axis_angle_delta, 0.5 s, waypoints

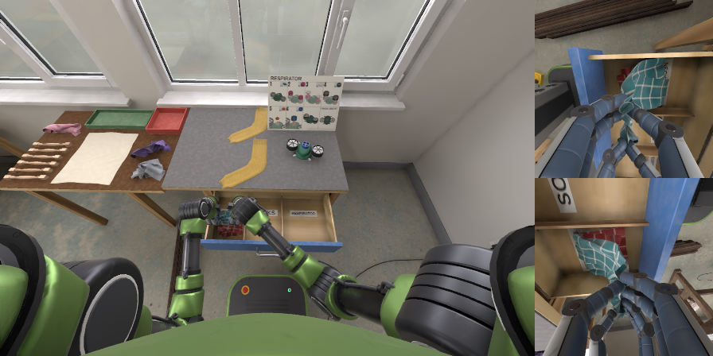R 405 156 785, -9 35 -93, -100 -7 7, 0, tips 0 -8 144, 12 3 146, -12 3 147. L 407 227 778, -8 -4 -100, 99 -14 -7, 0, tips 0 9 146, 12 -3 146, -12 -3 147. Base. Head 0 57. Camera 102 1 1601, 54 0 -84, 0 -100 0

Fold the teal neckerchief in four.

right position: -1.4 0.1 -2.2; rotation: -0.05 1.00 0.00 1.7; thumb: 0.0 1.1 -0.5; index: 0.0 -0.8 -0.4; middle: 0.0 -0.9 -0.5
left position: -1.4 0.2 -2.1; rotation: 0.25 0.97 0.01 2.2; thumb: 0.0 -2.9 -1.7; index: 0.0 2.0 -1.1; middle: 0.0 2.1 -1.2
base: 0.0 0.0 0.0
